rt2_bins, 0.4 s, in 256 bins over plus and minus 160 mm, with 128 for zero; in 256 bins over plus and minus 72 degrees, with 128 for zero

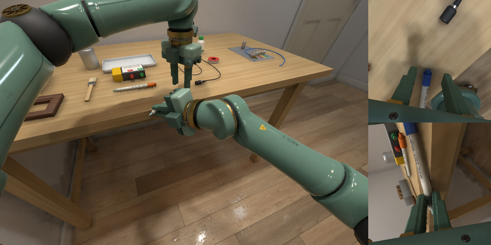R 563 261 10, 14 93 -35, -3 -35 -94, 11. L 685 252 42, 1 1 -100, -21 -98 -1, 40. Camera 296 39 275, 65 34 -68, 46 -89 0

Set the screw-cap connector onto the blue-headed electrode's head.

0 128 128 127 128 128 128 255 186 110 133 134 127 95 156
